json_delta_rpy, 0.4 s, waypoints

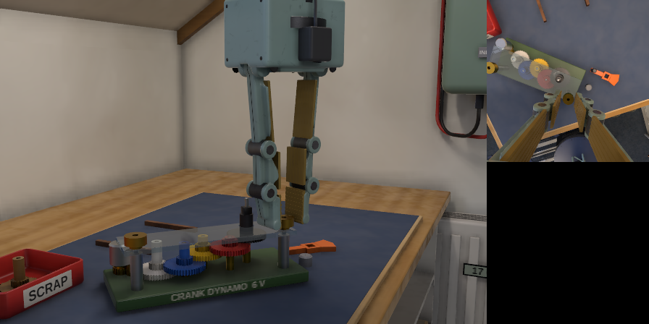R 810 -162 104, 0 0 -100, -45 -89 0, 31. Camera 570 426 259, 44 -88 -16, -89 -45 0

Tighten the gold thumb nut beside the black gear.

{"arm": {"position": {"x": 0.1, "y": -0.2, "z": 0.2}, "rotation": {"roll": 0.0, "pitch": 0.1, "yaw": 0.4}, "grip": 0.08}}
